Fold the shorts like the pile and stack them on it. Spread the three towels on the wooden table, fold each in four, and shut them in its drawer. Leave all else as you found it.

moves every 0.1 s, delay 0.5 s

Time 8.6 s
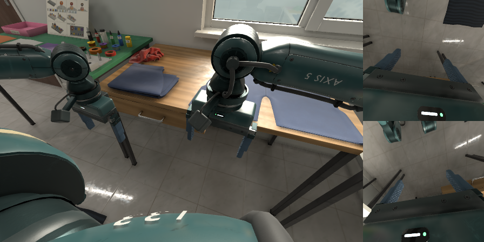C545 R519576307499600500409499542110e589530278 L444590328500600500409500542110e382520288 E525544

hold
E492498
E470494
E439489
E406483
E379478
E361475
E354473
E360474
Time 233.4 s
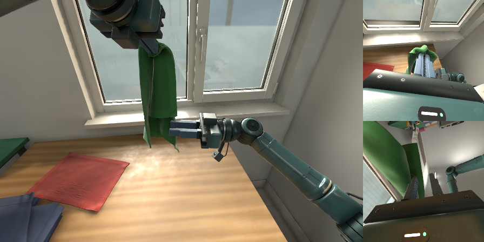C532 R492561341400495502498500400030e594587286 L484513350520555581597500476003e404511291 E500532

hold
R500500502
hold
hold
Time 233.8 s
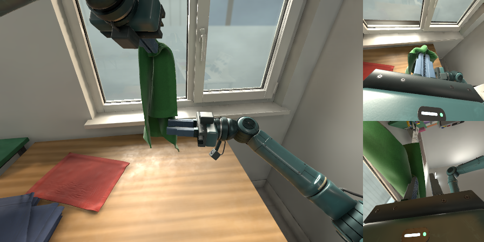C532 R490561343400495502498500400030e592586287 L484513350520555581597500476003e404511291 E500532

hold
hold
hold
hold
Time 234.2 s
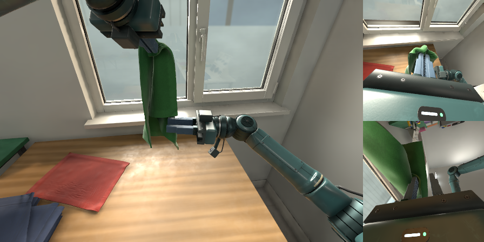C532 R490561345400495502498500400030e591586288 L484513350520555581597500476003e404511291 E500532

hold
hold
hold
hold
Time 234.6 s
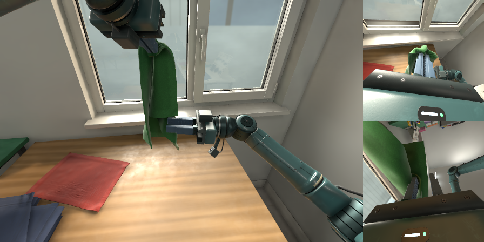C532 R490561345400495502498500400030e591586289 L484513350520555581597500475003e404511291 E500532

hold
hold
R500493500
R500487500
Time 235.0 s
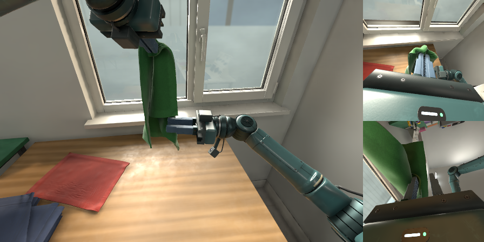C532 R490561345400495502498500400030e591586288 L484513350520555581597500476003e404511291 E500532

R500486500
R500488501
R500491501
R500493500
R500494500
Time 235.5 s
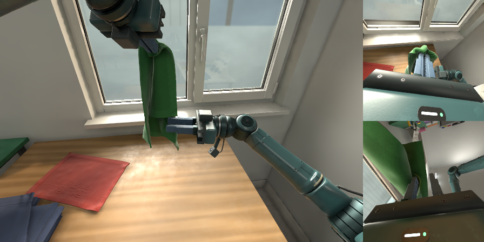C532 R490560345400495502498500400030e591586289 L484513350520555581597500476003e404511291 E500532

R500496500
hold
R500500500
R500500500500500500490
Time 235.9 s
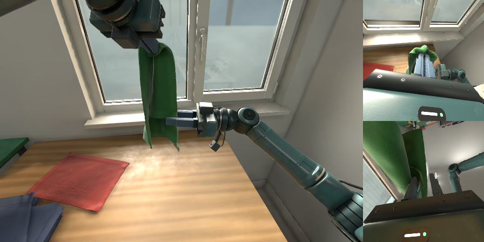C532 R490555345400495502498500400030e591583290 L484513350520555581597500476003e404511291 E500532

hold
hold
hold
hold
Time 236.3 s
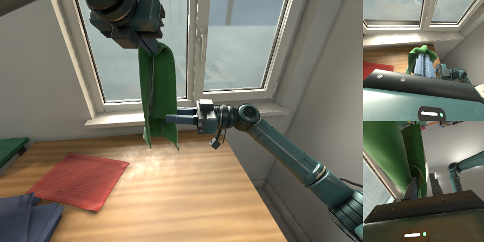C532 R490553345400495502498500400030e591582291 L484513350520555581597500476003e404511291 E500532

hold
hold
hold
hold
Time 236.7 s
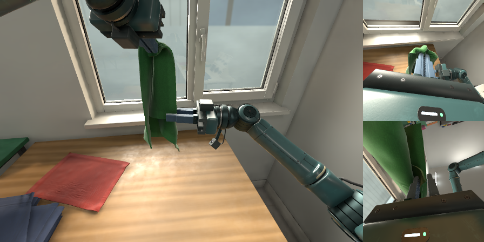C532 R490553345400495502498500400020e591582291 L484513350520555581597500476003e404511291 E500532

hold
hold
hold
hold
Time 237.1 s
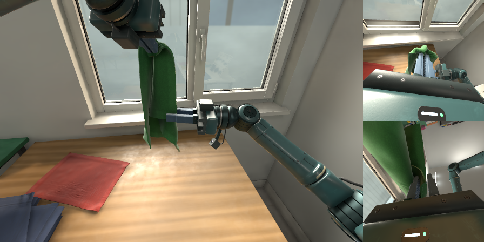C532 R490553345400495502498500400020e591582291 L484513350520555581597500476003e404511291 E500532

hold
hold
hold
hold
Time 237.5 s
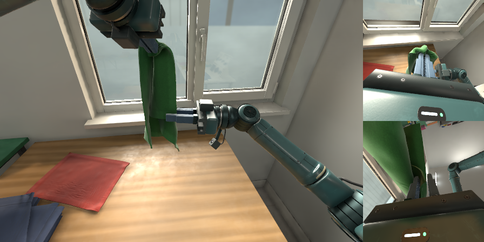C532 R490553345400495502498500400020e591582291 L484513350520555581597500476003e404511291 E500532

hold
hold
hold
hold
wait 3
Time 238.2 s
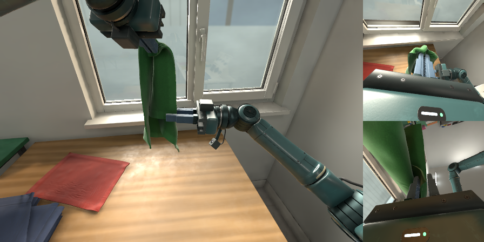C532 R490553345400495502498500400020e591582291 L484513350520555581597500476003e404511291 E500532

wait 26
R500500500500500500490
R500500499
hold
hold
hold
hold
hold
hold
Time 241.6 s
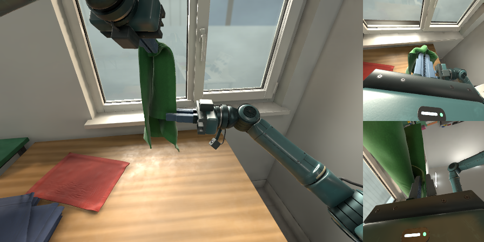C532 R490553345400495502498500400010e591582291 L484513350520555581597500476003e404511291 E500532

hold
hold
hold
hold
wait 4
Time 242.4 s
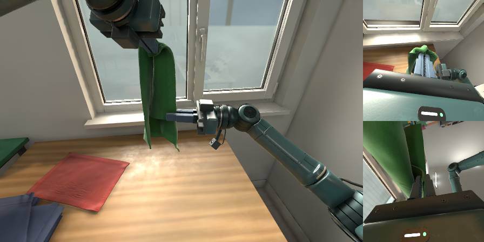C532 R490553345400495502498500400010e591582291 L484513350520555581597500476003e404511291 E500532

hold
hold
hold
hold
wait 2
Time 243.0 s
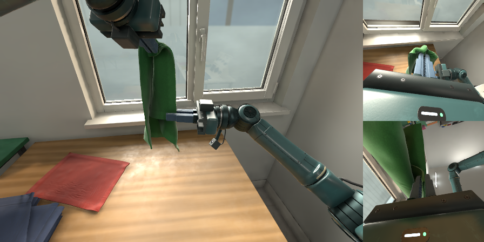C532 R490553345400495502498500400010e591582291 L484513350520555581597500476003e404511291 E500532

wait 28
R500500500500500500495
R500500500500500500495
R500500499500500500495
hold
hold
hold
hold
hold
hold
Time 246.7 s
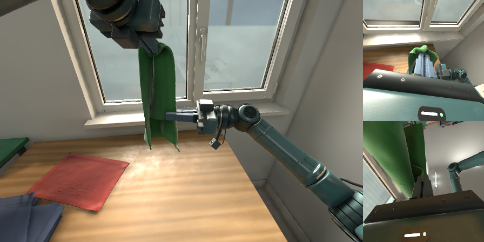C532 R490553345400495502498500400004e591582291 L484513350520555581597500476003e404511291 E500532

hold
hold
hold
hold
